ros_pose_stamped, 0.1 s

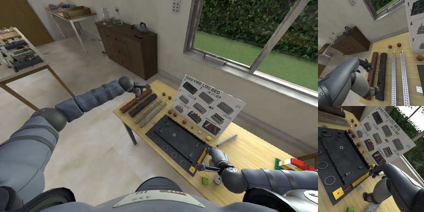R 271 -264 121, 1 0 -100, 97 -25 1, 54, tips 15 12 124, 23 81 125, 6 81 125, -10 40 66, -22 39 60. L 643 132 218, 0 0 -100, -99 11 0, 54, tips 15 -12 124, 24 -81 126, 6 -81 125, -10 -40 66, -21 -39 60. Base. Head 0 52. Camera 125 0 767, 62 0 -78, 0 -100 0
right_pose: {position: {x: 0.2715, y: -0.2644, z: 0.1214}, orientation: {x: 0.792, y: 0.611, z: 0.002, w: 0.004}}
right_gripper: {position: 0.0537}
right_thumb: {thumb_x: 0.0154, thumb_y: 0.0123, thumb_z: 0.1242}
right_index: {index_x: 0.0234, index_y: 0.0811, index_z: 0.1255}
right_middle: {middle_x: 0.0065, middle_y: 0.0810, middle_z: 0.1251}
right_ring: {ring_x: -0.0099, ring_y: 0.0404, ring_z: 0.0663}
right_little: {little_x: -0.0216, little_y: 0.0388, little_z: 0.0598}
left_pose: {position: {x: 0.6431, y: 0.1316, z: 0.2182}, orientation: {x: 0.667, y: -0.745, z: 0.001, w: 0.001}}
left_gripper: {position: 0.0541}
left_thumb: {thumb_x: 0.0151, thumb_y: -0.0119, thumb_z: 0.1242}
left_index: {index_x: 0.0236, index_y: -0.0812, index_z: 0.1257}
left_middle: {middle_x: 0.0062, middle_y: -0.0808, middle_z: 0.1250}
left_ring: {ring_x: -0.0099, ring_y: -0.0404, ring_z: 0.0659}
left_little: {little_x: -0.0214, little_y: -0.0389, little_z: 0.0596}
base: {forward: 0.0000, left: 0.0000, turn_left: 0.000}
head: {pan: 0.001, tilt: 0.900}

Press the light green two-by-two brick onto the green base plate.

right_pose: {position: {x: 0.2334, y: -0.2635, z: 0.0903}, orientation: {x: 0.778, y: 0.628, z: -0.001, w: 0.001}}
right_gripper: {position: 0.0536}
right_thumb: {thumb_x: 0.0154, thumb_y: 0.0121, thumb_z: 0.1242}
right_index: {index_x: 0.0233, index_y: 0.0815, index_z: 0.1254}
right_middle: {middle_x: 0.0069, middle_y: 0.0818, middle_z: 0.1250}
right_ring: {ring_x: -0.0099, ring_y: 0.0401, ring_z: 0.0662}
right_little: {little_x: -0.0212, little_y: 0.0393, little_z: 0.0595}
left_pose: {position: {x: 0.6433, y: 0.1317, z: 0.2181}, orientation: {x: 0.667, y: -0.745, z: 0.001, w: 0.001}}
left_gripper: {position: 0.0544}
left_thumb: {thumb_x: 0.0151, thumb_y: -0.0120, thumb_z: 0.1242}
left_index: {index_x: 0.0236, index_y: -0.0821, index_z: 0.1257}
left_middle: {middle_x: 0.0061, middle_y: -0.0805, middle_z: 0.1249}
left_ring: {ring_x: -0.0099, ring_y: -0.0406, ring_z: 0.0652}
left_little: {little_x: -0.0208, little_y: -0.0395, little_z: 0.0596}
